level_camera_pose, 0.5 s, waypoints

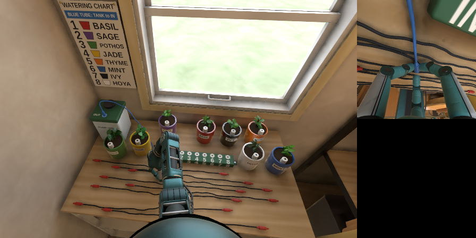R -85 821 346, 8 93 -36, 94 -19 -27, 19, tips 0 -14 151, 13 8 151, -21 12 152. Base. Head 6 48. Camera 838, 0 75 66, 100 0 0
R479705337508593464594481473019t500500500i500500500m500500500 B500500500 E500500

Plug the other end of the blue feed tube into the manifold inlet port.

R479707336508593463594481473002t500502499i495497499m503498500
